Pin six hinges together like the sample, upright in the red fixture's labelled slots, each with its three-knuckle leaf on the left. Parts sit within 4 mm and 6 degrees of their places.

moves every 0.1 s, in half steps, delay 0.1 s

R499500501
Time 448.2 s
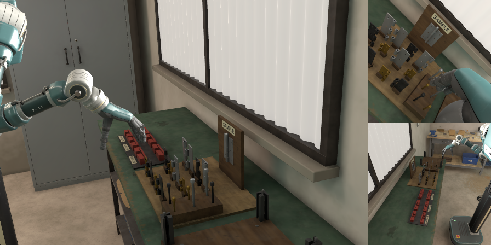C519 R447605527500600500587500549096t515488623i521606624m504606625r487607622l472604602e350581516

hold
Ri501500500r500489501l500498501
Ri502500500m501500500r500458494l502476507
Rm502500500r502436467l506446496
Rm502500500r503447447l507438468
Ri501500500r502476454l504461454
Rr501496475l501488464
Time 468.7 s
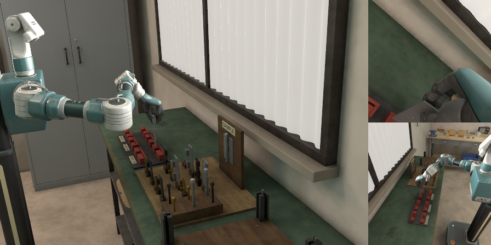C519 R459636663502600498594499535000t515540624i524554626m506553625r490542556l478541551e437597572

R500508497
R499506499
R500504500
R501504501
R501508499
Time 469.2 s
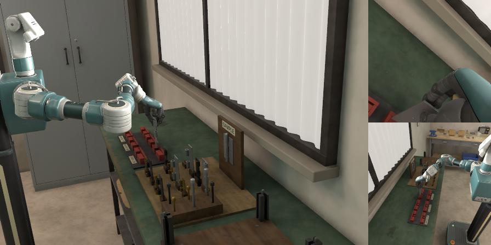C519 R460638662503600498594498535000t515540624i524554626m506553625r490542556l478541551e437598571

R501510499
R500510500
R497508503
R496508502
R496510502
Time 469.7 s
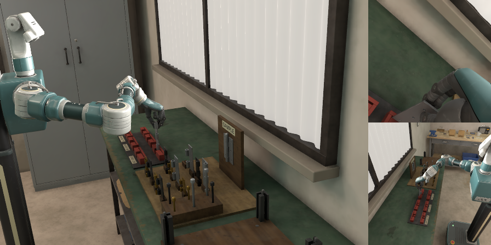C519 R460641662503600499594498535000t515540624i524554626m506553625r490542556l478541551e436600570

R497510500
R497510500
R497510500t502515494m500493497r500501500
R497510500
R499510501e498498496
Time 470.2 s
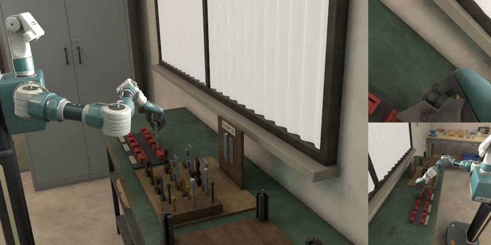C519 R460644662503600498594498535000t515540624i524554626m507553626r490542556l478541551e436601570

R499510501
R497510503
R496510502
R497506500
R499498501
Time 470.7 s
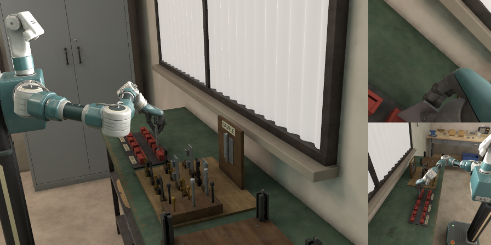C519 R460646662503600499594498535000t515541624i524554626m507554626r490543556l478541551e436601570

R497498500
hold
hold
hold
hold
Rt501512496
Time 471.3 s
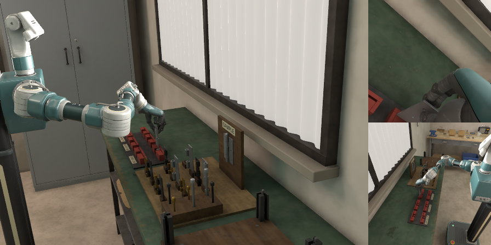C519 R460646662503600499594498535000t515540624i524554626m507554626r490543556l478541551e436602570

Rt500506498i499497499m499497499
Rt500499500i500501500m500501500
hold
Rt500499500i500502500m500502500
Rt500498500i500502500m500502500
Rt500496500i500504500m500504500
Rt500492500i500507500m500508500r500500503l500500503
Rt500494500m500506499r500499504l500499503
Rr500498507l501498506
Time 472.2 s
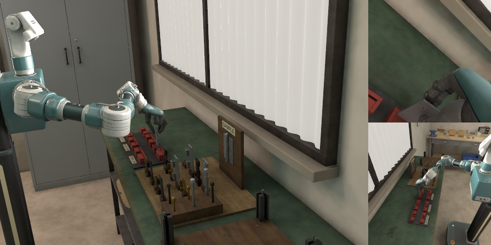C519 R460646662503600498594498535012t515534624i524561626m507561626r490543557l478541552e436601570

Ri500501500l500499504
Rt500499500r500500503l500500503
Rr500500502l500500502
Rr500500502
hold
R497484500l501500501
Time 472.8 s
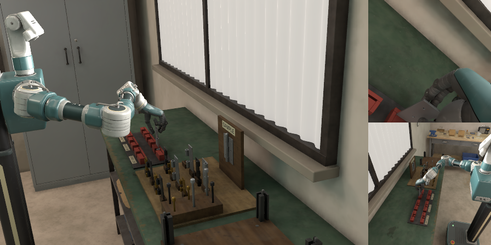C519 R460646662503600498594498535017t515531624i524563626m507563625r490541565l478540558e436601570

R497460500r500499501
R499444499
R500442494l500499501
R506454470
R516466441
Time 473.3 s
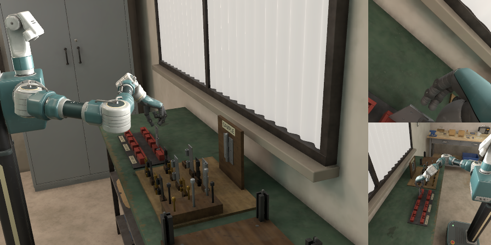C519 R461635659503600498593498536017t515531624i524563626m507563625r490540566l479539559e436596568

R524482413e470486415
R528492400501502501500e460486402
R527496394
R529496393
R529496393
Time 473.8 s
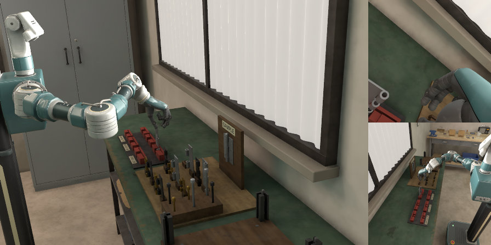C519 R468632634502600499594498535017t515531624i524563626m507563625r490540566l478539560e425594545

R529498393500502503500
R530498394
R532496393
R529496393501502501500
R529498393
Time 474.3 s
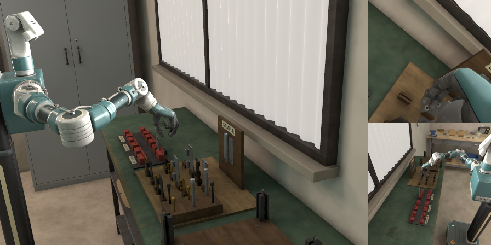C519 R476632609501600499594499534017t515531624i524563626m507563625r490540566l478539560e413593530

R529496393
R529496393
R526502401499502501500
R524510416
R516518441
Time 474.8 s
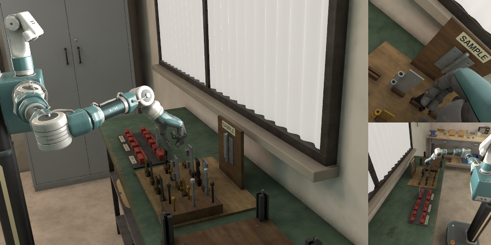C519 R484632580500600500595500532017t515531624i524563626m507563625r490540566l478539560e398590518

R507524469
R500518489
R499508499
hold
hold
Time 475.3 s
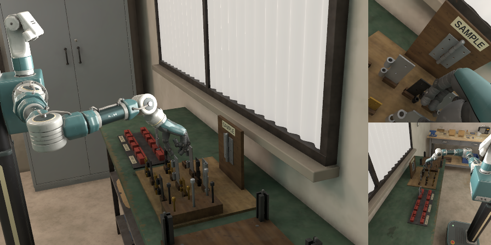C519 R485636575500600500595500532017t515531624i524563626m507563625r490540566l478539560e396590517

R499514501
R500528503
R499538501
R499536501
R497532500e501496499
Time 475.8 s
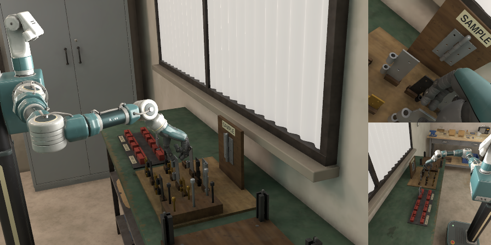C519 R486643575500600500595500532017t515531624i524563626m507563625r490540566l478539560e396591518

R497522503
R497510500
R496504502
hold
Rt500502500i500496499m499498500
Rt500504500i500494499m499495500
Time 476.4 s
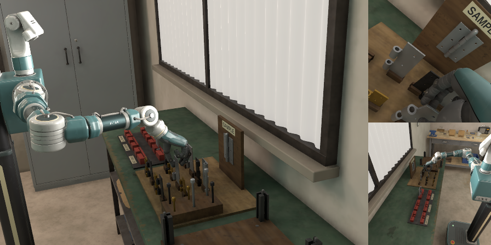C519 R486646575500600500595500532017t515531624i524563626m507563625r490540566l478539560e396590518

Rt500504500i500494500
Rt500504500i500496500m500495500
Rt500504500i500496500m500496500
Rt500504500i500495500m500496500
Rt500504500i500495500m500495500
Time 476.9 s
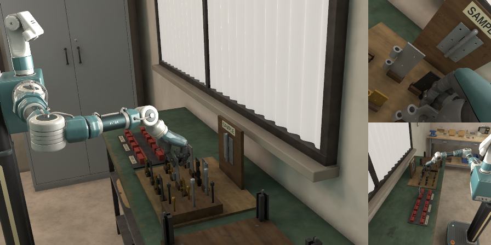C519 R486646575500600500595500532005t515536624i524556625m506557625r490540566l478539560e396590518

Rt500504500i500496500m500495500
Rt500503499i499498499m500500499
Rt501508497i499497498m500499498r500501498l500501498
Rt501514494i498495497m500496497r500500497l501500497
Ri498494497l501501497
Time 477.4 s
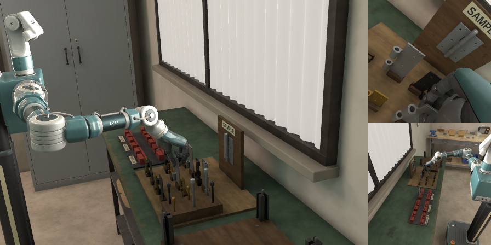C519 R486646575500600500595500532000t515539624i524553625m506554625r490540565l478539559e396590518

Ri498493497m499494497r500500497l501501497
Rm499494497r500500497
Rl500500498
Rr500500497l500500498
hold
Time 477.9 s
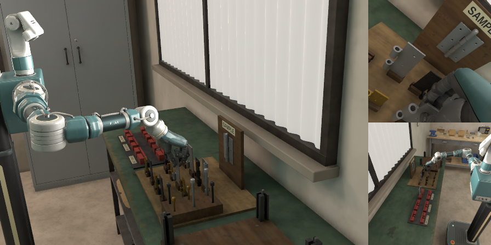C519 R486647575500600500595500532000t515540623i523553625m506553624r490540560l479540554e396590518

Rm500495498r500501497l500501498
hold
R499496501
Rr500501498l500501498
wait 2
R497476503i499493498r499502499
R497458503
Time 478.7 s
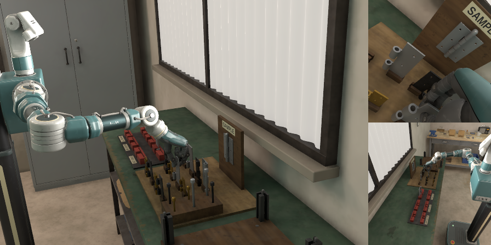C519 R486646575500600500595500532000t515540623i523553625m506553625r490542556l478542551e396590518

R499452501
R497462500
R497476500
hold
hold
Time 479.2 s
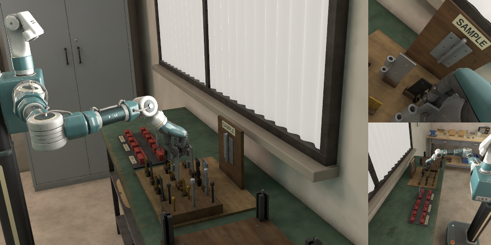C519 R486638575500600500595500532000t515539624i524552625m506553625r490543556l478542551e396589517

hold
hold
hold
hold
R497500503
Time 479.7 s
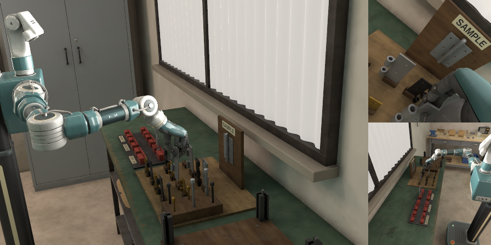C519 R486638575500600500595500532000t515539624i524552625m506553625r490543556l478542551e396589517

hold
hold
hold
R497472500
R496448504
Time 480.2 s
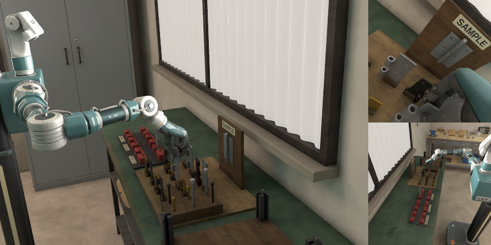C519 R486638575500600500595500532000t515539624i524552625m506553625r490543556l478542551e396589518

R492432523501500499500
R485434546
R478438570501500499500
R473446582500502497500
R473458579
